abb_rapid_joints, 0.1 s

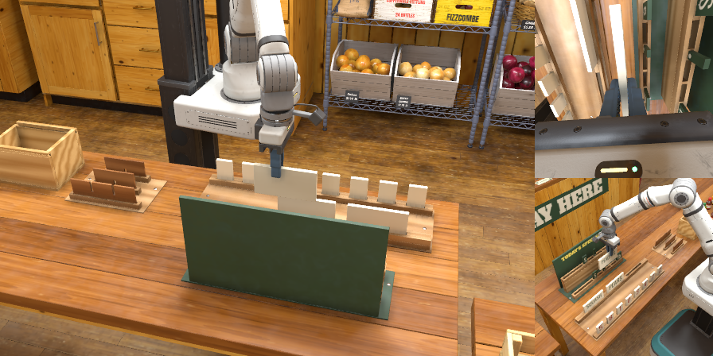R joints 59 31 95 -1 54 -65, 347 -483 211, -1 0 -100, 11 -99 0, 9. Torso joints 546. Base. Camera 734 -1455 885, -32 77 -55, 93 38 -2
MoveAbsJ [59.1,31.1,94.5,-0.5,54.3,-65.1], vmax, fine, tool0;
g_MoveTo 9.1;
Set_torso [546.4];
Set_base [0.0,0.0,0.0];

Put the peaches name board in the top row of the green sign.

MoveAbsJ [55.9,37.5,83.6,-0.3,58.7,-62.0], vmax, fine, tool0;
g_MoveTo 0.0;
